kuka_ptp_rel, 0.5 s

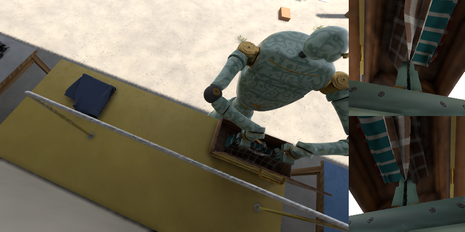R joints 90 22 -100 100 108 -93 17, 446 -59 128, 3 1 -100, 100 1 3, 4. L joints 80 42 -87 109 107 -104 9, 447 180 130, 3 0 -100, -100 -1 -3, 3. Torso joints 353. Base. Camera 834 -402 1073, -39 -9 -92, -36 93 6

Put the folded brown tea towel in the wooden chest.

R: PTP_REL {A1 -3.04, A2 0.61, A3 -2.04, A4 4.07, A5 -3.96, A6 2.00, A7 3.48}
R: GRIP(5.0)
L: PTP_REL {A1 -3.84, A2 1.26, A3 -1.71, A4 3.80, A5 -4.09, A6 2.24, A7 2.00}
L: GRIP(0.1)
